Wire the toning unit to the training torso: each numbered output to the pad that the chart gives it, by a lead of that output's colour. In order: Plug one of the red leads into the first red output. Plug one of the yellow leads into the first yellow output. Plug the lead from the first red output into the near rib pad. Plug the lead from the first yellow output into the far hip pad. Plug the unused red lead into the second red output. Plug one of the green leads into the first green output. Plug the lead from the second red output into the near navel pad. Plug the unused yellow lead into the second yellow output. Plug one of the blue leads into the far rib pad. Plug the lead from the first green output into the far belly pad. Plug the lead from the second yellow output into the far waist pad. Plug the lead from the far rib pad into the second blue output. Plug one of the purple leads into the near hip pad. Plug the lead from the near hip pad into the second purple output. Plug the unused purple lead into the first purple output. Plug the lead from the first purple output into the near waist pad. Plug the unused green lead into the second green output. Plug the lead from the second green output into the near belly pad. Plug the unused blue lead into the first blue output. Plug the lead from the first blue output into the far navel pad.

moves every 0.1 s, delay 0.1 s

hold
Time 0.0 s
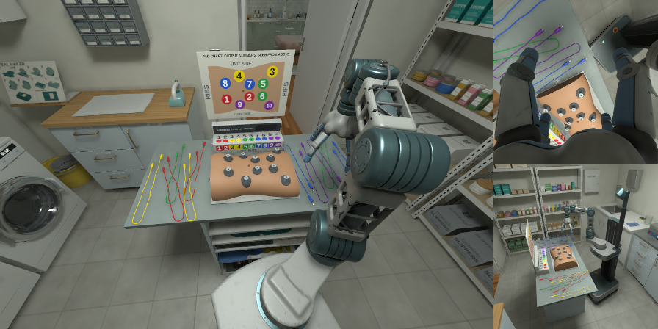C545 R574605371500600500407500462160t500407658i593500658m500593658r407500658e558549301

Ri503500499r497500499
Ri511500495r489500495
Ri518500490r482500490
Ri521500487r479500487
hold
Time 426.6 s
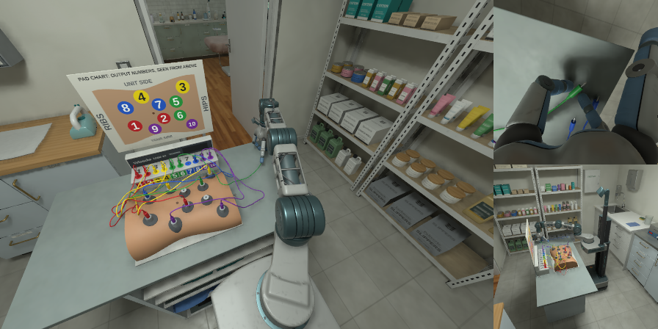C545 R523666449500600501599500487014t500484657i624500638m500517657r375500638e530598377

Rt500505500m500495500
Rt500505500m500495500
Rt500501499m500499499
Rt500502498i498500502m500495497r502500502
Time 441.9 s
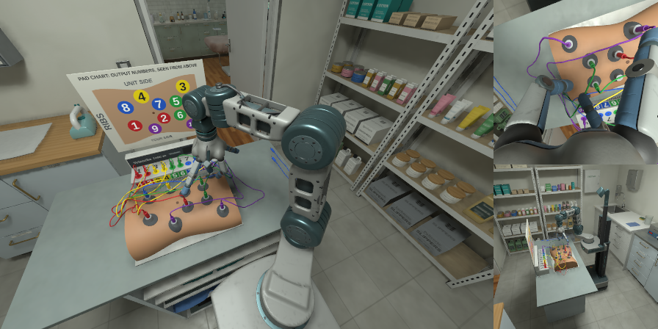C545 R476618363499600500432500573019t500481658i624500638m500519658r376500638e534550319

R547509545500540499500
R547515545500540500500
R547522545501540500500
R546526545501540499500e507509521
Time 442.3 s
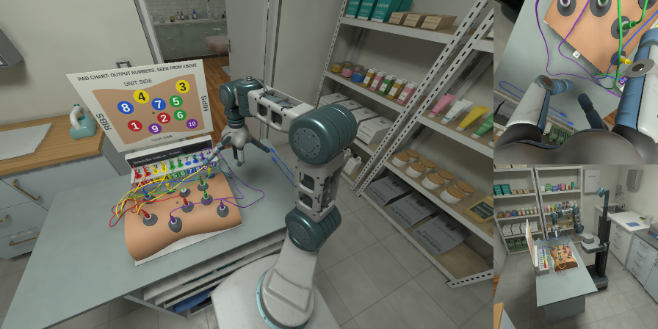C545 R496622382500600499485501599019t500481658i624500638m500519658r376500638e537551324

R546527544501539499500
R547528545501539500500
R546528545501540500500
R545528545501540500500
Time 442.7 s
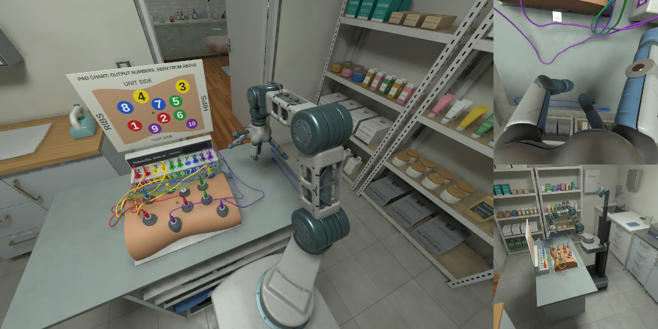C545 R516634402500600499543501590019t500481658i624500638m500519658r376500638e540556337

R545527545501539500500
R542525541501536500500
R534521533501529499500
R522515523501520499500
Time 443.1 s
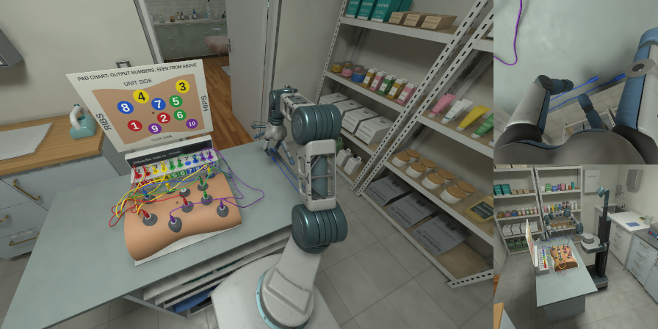C545 R535645419500600499585501553019t500481658i624500638m500519658r376500638e543564351

R510507512
R502501504501502500500
hold
hold
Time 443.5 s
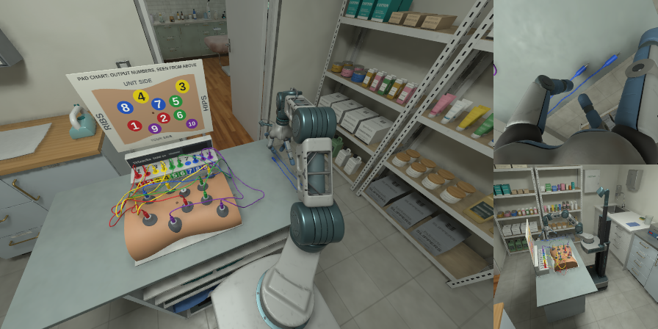C545 R539648424500600499591500542019t500481658i624500638m500519658r376500638e544566354

R496516505
R493530510501500499500
R492535512e496517515
R494531509
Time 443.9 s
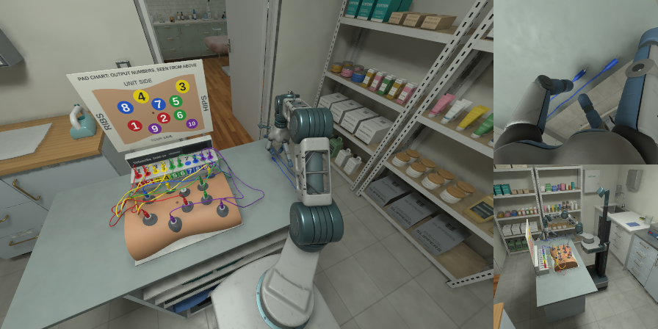C545 R537656426501600500591499542019t500481658i624500638m500519658r376500638e542571358

R498526504
R498520502
R499511500500501500500
R500503500
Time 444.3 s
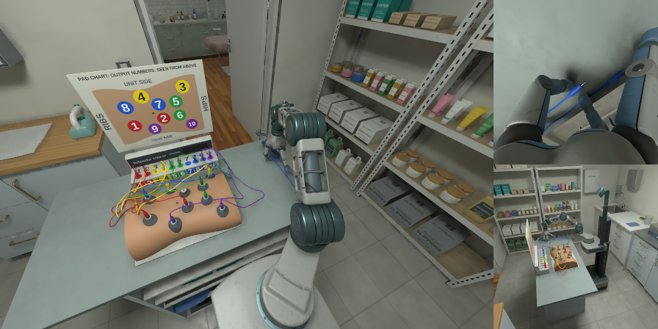C545 R536666428501600500591499542019t500481657i624500638m500519657r376500638e542575361

R500502500500500500500
hold
Rt500504500m500495500
R501502500
Rt500505500m500495500
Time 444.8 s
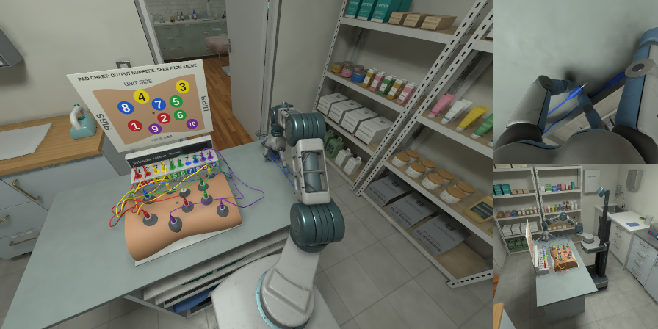C545 R536666429501600500591499541013t500484657i624500638m500516657r376500638e542575362

R502502500t500504500m500495500
R501502500t500504500m500495500
Rt500499500m500497500
Rt500502498i499500501m500496497r501500501
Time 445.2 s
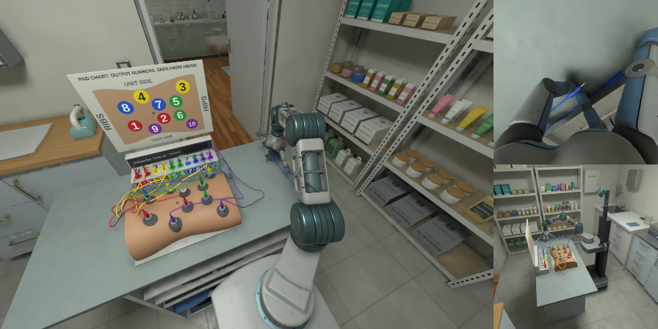C545 R537666429501600501591499541007t500487658i624500638m500513658r376500638e542575362

Rt500503498i497500503m500496497r504500503
Rt500504499i495500504m500496498r505500504
Ri495500504r506500505
R500498500i496500504r506500505
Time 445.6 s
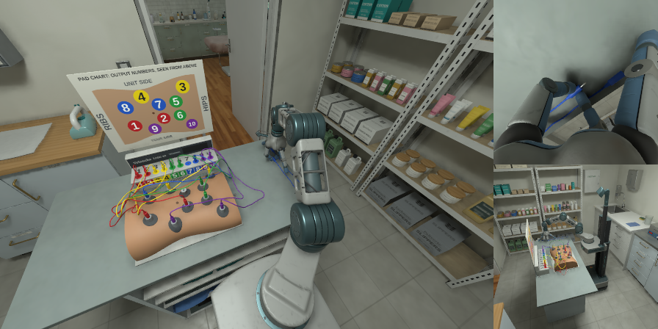C545 R537666429501600501591499541006t500487657i619500642m500513657r381500642e542575362

R500493500i494500505m500495498r506500505
R500483499500501500500r506500504
R502476496500504500500i499500501
R510484486499516500500
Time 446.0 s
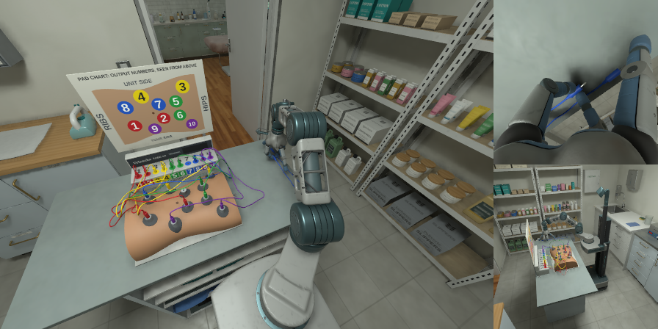C545 R537660428501600500592499539006t500487657i614500646m500513657r388500647e542572359

R518495477498528500500
R523501471497535500500i501500499
R523501469497538500500
R523502468497538500500
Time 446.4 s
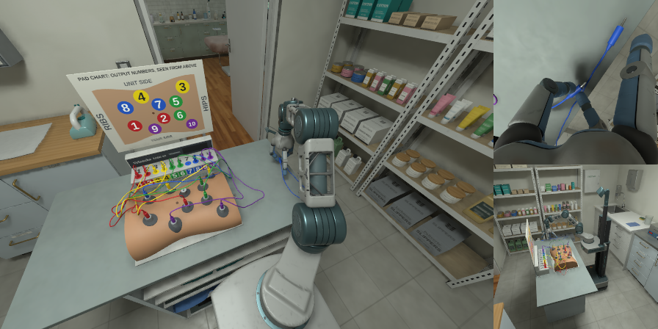C545 R546659416500600497600500492006t500487657i616500645m500513657r389500648e547566352

R523502468497538500500e517489480
R524502469497538501500
R524502469498537502500
R523502469498538502500
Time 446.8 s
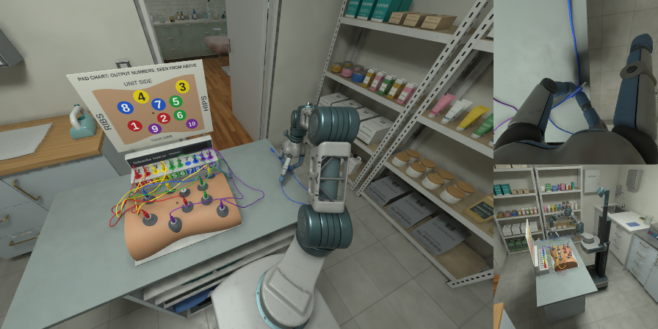C545 R556660403496600495580500440006t500487657i616500645m500513657r389500648e554560343

R522502469498537502500
R520504473498532502500
R517508479498525502500
R514512490499515501500
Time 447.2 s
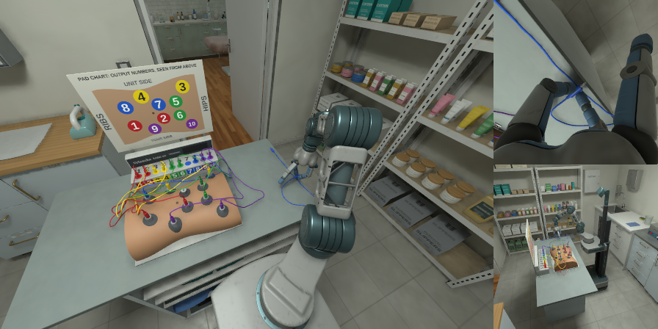C545 R564662392491599495543500410006t500487657i616500645m500513657r389500648e560557336

R513514500
R510510504
R507505503
R505502501
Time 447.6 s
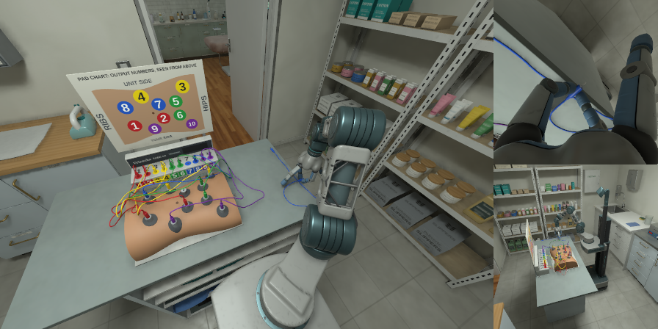C545 R568666392490599496538500408006t500487657i616500645m500513657r389500648e562559338

R504502501
R503503501
R501504501
R500504500
